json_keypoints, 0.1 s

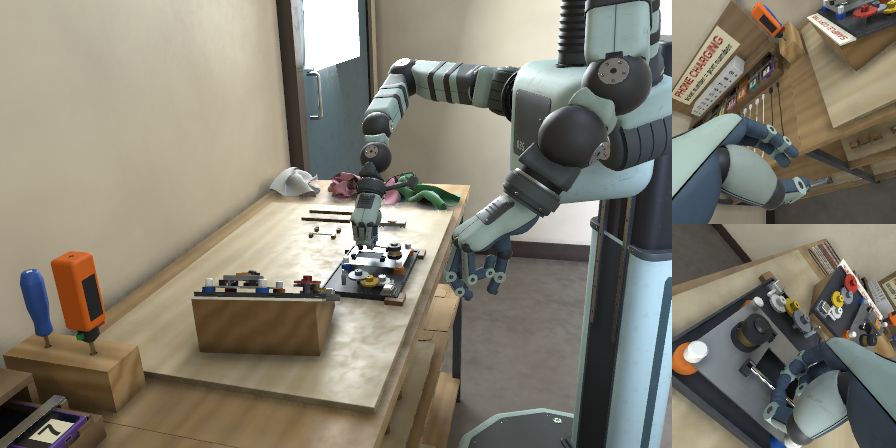R 412 -130 39, -1 1 -100, 47 88 1, 0, tips 15 32 90, 17 43 91, 5 37 55, -8 35 49. L 367 400 201, -1 -1 -100, -100 0 1, 20, tips 12 -23 104, 20 -56 106, 5 -55 105, -8 -34 55. Base. Camera 594 1012 527, -9 -93 -35, -99 12 -6
{"right": {"points": [412.8, -131.2, 158.5, 407.0, -138.7, 38.5, 416.5, -121.0, 38.6], "thumb": [14.6, 32.0, 89.8], "index": [16.7, 42.9, 91.2], "middle": [5.2, 37.2, 54.5], "ring": [-8.2, 35.0, 48.8]}, "left": {"points": [368.4, 401.5, 321.2, 347.0, 400.0, 201.5, 386.8, 400.0, 201.0], "thumb": [12.4, -23.2, 104.5], "index": [19.7, -55.8, 105.7], "middle": [5.5, -55.5, 105.0], "ring": [-8.3, -34.3, 54.9]}, "base": [0.0, 0.0, 0.000]}

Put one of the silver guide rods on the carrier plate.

{"right": {"points": [410.5, -130.9, 155.0, 404.7, -138.4, 35.0, 414.1, -120.7, 35.1], "thumb": [14.9, 35.4, 88.6], "index": [17.0, 39.8, 89.4], "middle": [5.2, 37.1, 54.9], "ring": [-8.1, 35.1, 48.8]}, "left": {"points": [368.5, 401.3, 321.1, 346.9, 399.7, 201.4, 387.2, 399.8, 200.9], "thumb": [12.4, -22.5, 104.5], "index": [19.7, -55.7, 105.7], "middle": [5.4, -55.5, 105.0], "ring": [-8.3, -34.3, 55.0]}, "base": [0.0, -0.1, 0.000]}
